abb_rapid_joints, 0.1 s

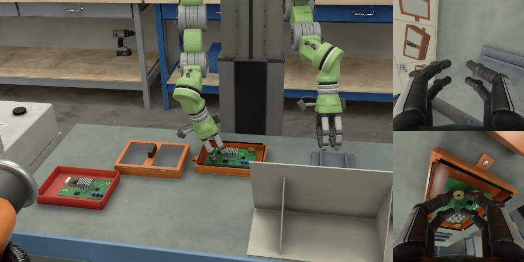R joints -9 19 1 85 75 -141 -136, 491 -47 46, -15 31 -94, -90 -44 0, 17, tips 18 -16 147, 18 17 147, -18 10 144, -18 -15 145. L joints 13 -29 86 47 30 -98 29, 549 302 140, 36 8 -93, -91 -18 -37, 27, tips 18 21 146, 18 -21 147, -18 -21 147, -18 21 146. Torso joints 809. Base. Camera 1821 212 917, -84 -20 -50, -21 98 -5
T_ROB_R: MoveAbsJ [-9.3,19.3,0.6,84.9,74.7,-140.8,-136.3], vmax, fine, tool0;
T_ROB_R: g_MoveTo 16.5;
T_ROB_R: Set_thumb [17.9,-15.5,146.9];
T_ROB_R: Set_index [18.4,17.0,146.7];
T_ROB_R: Set_middle [-18.4,10.5,144.0];
T_ROB_R: Set_ring [-18.4,-15.3,145.1];
T_ROB_L: MoveAbsJ [12.5,-28.9,85.5,47.4,30.1,-98.4,28.8], vmax, fine, tool0;
T_ROB_L: g_MoveTo 26.7;
T_ROB_L: Set_thumb [18.3,21.3,146.2];
T_ROB_L: Set_index [18.4,-21.5,146.6];
T_ROB_L: Set_middle [-18.4,-21.5,146.5];
T_ROB_L: Set_ring [-18.4,21.3,146.4];
Set_torso [808.9];
Set_base [0.0,0.0,0.0];

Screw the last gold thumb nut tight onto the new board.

T_ROB_R: MoveAbsJ [-9.0,14.7,2.0,89.9,69.2,-132.6,-124.4], vmax, fine, tool0;
T_ROB_R: g_MoveTo 0.4;
T_ROB_R: Set_thumb [18.0,5.7,136.6];
T_ROB_R: Set_index [18.4,-12.4,131.8];
T_ROB_R: Set_middle [-18.4,-8.7,134.1];
T_ROB_R: Set_ring [-18.4,5.6,135.6];
T_ROB_L: MoveAbsJ [12.5,-29.1,85.6,47.6,30.1,-98.4,28.8], vmax, fine, tool0;
T_ROB_L: g_MoveTo 26.8;
T_ROB_L: Set_thumb [18.4,20.7,145.8];
T_ROB_L: Set_index [18.4,-21.4,146.7];
T_ROB_L: Set_middle [-18.4,-21.8,146.6];
T_ROB_L: Set_ring [-18.4,21.6,146.5];
Set_base [0.0,0.1,0.0];
